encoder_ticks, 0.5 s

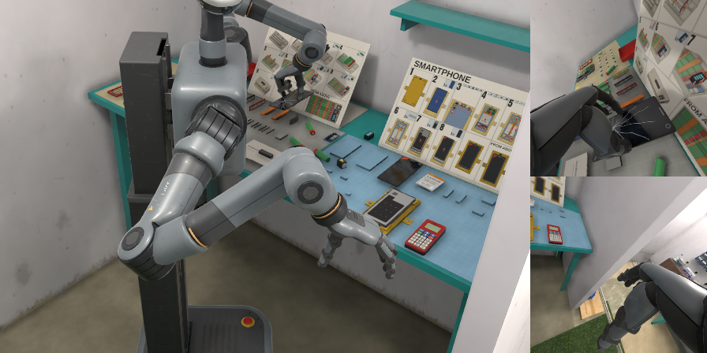R joints -35 55 63 136 82 -88 8, 352 -493 255, 0 0 -100, 100 0 0, 96, tips 17 -13 122, 29 106 123, 6 107 125, -18 107 121. L joints 99 125 -120 121 -100 98 -20, 288 480 110, 10 -1 -100, 84 -53 9, 31, tips 15 -14 124, 26 -79 125, 6 -45 63, -14 -43 56. Torso joints 669. Base. Camera 152 -1328 1026, 3 82 -57, 100 -2 2
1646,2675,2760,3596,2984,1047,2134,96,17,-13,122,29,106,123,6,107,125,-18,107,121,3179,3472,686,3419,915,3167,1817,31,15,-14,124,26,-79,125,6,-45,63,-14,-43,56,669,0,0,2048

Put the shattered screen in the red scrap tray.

1646,2675,2760,3595,2983,1047,2134,96,17,-13,122,29,106,124,6,107,125,-18,107,121,2919,3709,829,3399,861,2985,1520,16,19,-39,119,24,-54,119,6,-45,63,-13,-42,56,669,0,0,2048
